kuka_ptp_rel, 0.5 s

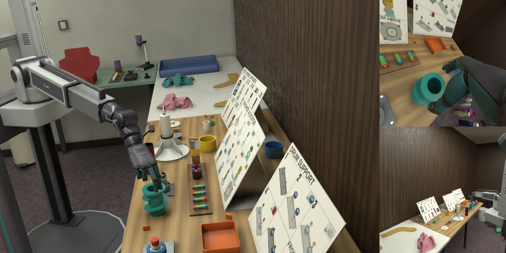R joints 25 81 185 -12 -45 21, 739 -338 887, 0 0 -100, 77 -64 0, 91, tips 15 -6 122, 24 100 120, 6 101 123, -9 31 78, -18 32 70. Torso joints 696. Base. Camera 1333 -1404 1555, -35 86 -37, 94 33 -10

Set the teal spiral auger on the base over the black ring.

PTP_REL {A1 -0.16, A2 -0.09, A3 0.2, A4 -0.14, A5 0.06, A6 0.24}
GRIP(91.0)
